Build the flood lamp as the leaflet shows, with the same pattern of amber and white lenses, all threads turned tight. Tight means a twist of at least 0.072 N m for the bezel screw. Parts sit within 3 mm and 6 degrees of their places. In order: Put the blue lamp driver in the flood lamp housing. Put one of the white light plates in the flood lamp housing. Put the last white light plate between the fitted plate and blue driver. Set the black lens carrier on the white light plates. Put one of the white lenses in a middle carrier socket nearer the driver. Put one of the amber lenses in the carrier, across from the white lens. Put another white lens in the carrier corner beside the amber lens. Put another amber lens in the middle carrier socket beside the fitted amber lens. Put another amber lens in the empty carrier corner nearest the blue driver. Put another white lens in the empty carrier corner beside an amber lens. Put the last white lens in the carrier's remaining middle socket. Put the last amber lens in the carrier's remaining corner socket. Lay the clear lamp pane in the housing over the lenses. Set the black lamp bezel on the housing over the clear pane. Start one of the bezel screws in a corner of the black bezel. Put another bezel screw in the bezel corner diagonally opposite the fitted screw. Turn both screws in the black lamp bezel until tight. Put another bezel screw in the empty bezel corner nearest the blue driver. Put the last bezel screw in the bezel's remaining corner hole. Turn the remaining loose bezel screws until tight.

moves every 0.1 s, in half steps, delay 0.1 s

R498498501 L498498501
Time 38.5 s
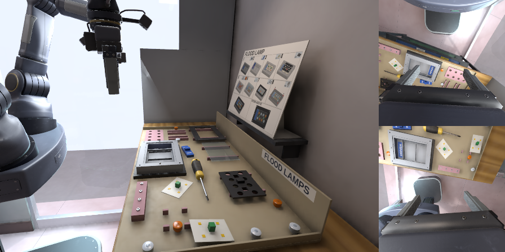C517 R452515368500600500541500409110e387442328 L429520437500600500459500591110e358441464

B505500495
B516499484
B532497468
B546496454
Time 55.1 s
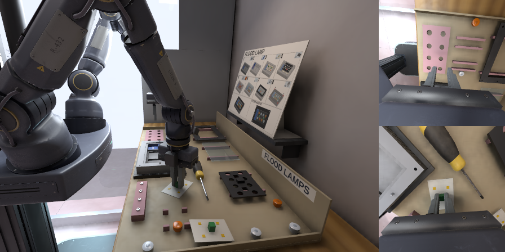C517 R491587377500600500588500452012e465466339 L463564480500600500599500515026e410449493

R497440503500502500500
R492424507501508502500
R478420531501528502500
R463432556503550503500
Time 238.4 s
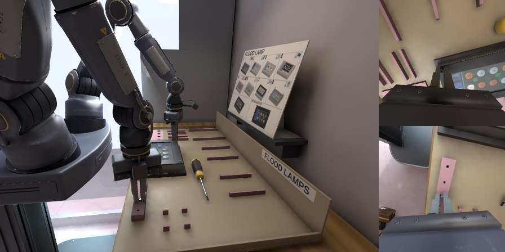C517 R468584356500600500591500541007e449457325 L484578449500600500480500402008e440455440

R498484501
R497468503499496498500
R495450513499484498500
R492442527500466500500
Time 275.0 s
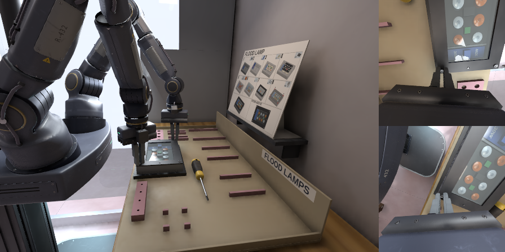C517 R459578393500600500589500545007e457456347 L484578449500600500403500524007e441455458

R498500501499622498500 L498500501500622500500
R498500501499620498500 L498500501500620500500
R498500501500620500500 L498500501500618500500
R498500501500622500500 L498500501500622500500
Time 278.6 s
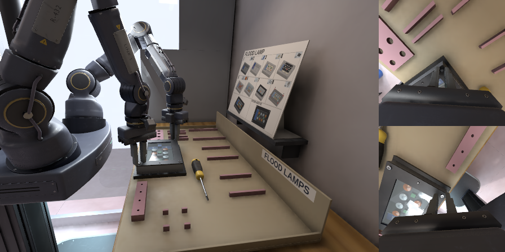C517 R459578393500600500427499431017e442447370 L484578449500600500583500444017e444468491

L497498499
hold
hold
R497498499
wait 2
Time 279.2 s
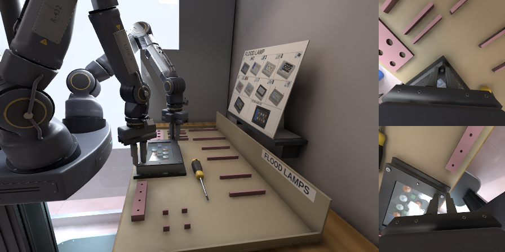C517 R459578393500600500427499431017e441446370 L484578449500600500583500444017e444467491

hold
R500482496502496499500 L499482503
R505464487502490499500 L496464510500498500500
R517454458500468500500 L492452538500490500500
R530456431500444500540 L486454566500482500540
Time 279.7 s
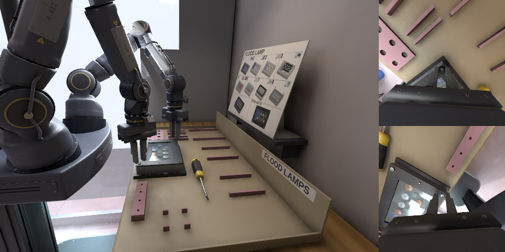C517 R460573391500600500431500427017e438444361 L484574450500600500583500445017e439464493

R542462412500424500540 L483460591500474500540
R547468403499416498540 L482466603500472500540
R547474405499418498540 L483474600500472500540e438484534
R543476411498422501536 L484478593500474500540
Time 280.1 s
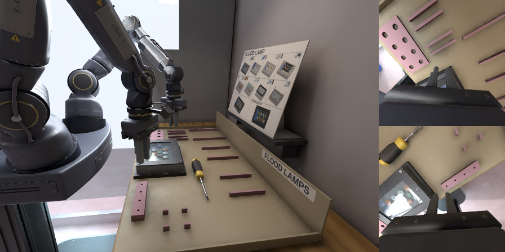C517 R468566373500600500477500403031e434443341 L481566469500600500592500460021e425459500

R532488431498440501500 L486488571500480500531
R520500455498460501500 L491498547500488500500
R509504479499482498500 L496504521
R501502493499494498500
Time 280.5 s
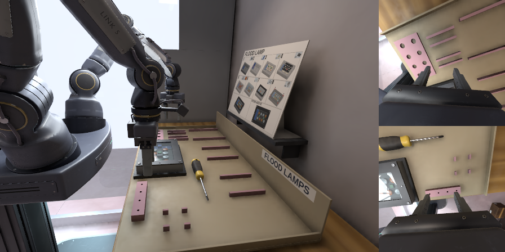C517 R474564361500600500514500401060e433444335 L479564482500600499596500472060e420458503

hold
R498498501500500500500
L497498499
hold
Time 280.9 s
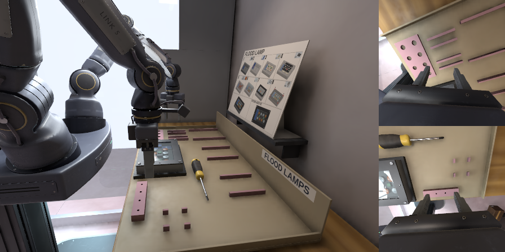C517 R474564361500600500515500401060e432444335 L479564483500600500596500472060e420458503

hold
R497500499
hold
hold
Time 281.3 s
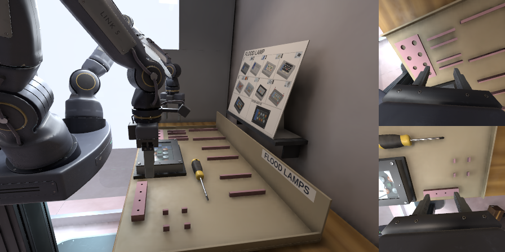C517 R474564361500600500515500401060e433444335 L479564483500600500596500472060e420458503

hold
hold
hold
hold
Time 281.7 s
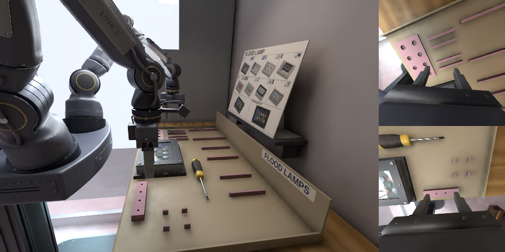C517 R474564361500600500515500401060e433444335 L479564483500600500596500472060e420458503

done
